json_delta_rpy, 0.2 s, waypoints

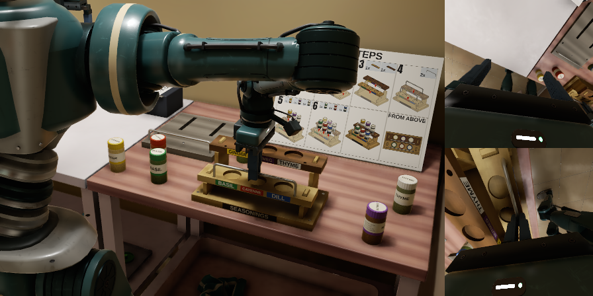R 217 -412 918, 2 0 -100, -97 26 -2, 4. L 484 111 1119, 0 0 -100, 0 -100 0, 110. Base. Camera -719 -487 1446, 88 14 -45, 16 -99 2

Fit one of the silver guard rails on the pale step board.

{"right": {"rotation": {"roll": -0.3, "pitch": 0.4, "yaw": -0.1}, "grip": 0.20}, "left": {"position": {"x": 0.1, "y": -0.3, "z": 0.3}}, "base": {"forward": -0.6, "left": -0.1, "turn_left": 0.0}}
